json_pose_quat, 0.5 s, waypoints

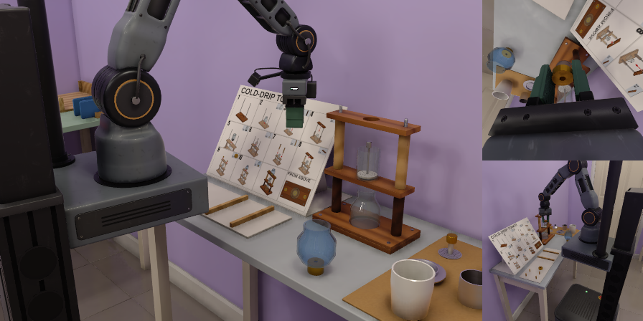R 458 -24 263, 0 0 -100, 66 75 0, 29. Base. Camera -277 -985 588, 49 81 -33, 85 -52 -2
{"arm": {"position": [0.458, -0.024, 0.263], "rotation": [0.001, 0.350, 0.937, 0.002], "gripper": 0.029}, "base": [0.000, 0.000, 0.000]}

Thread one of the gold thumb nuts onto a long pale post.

{"arm": {"position": [0.502, -0.123, 0.317], "rotation": [0.000, 0.350, 0.937, 0.002], "gripper": 0.000}}
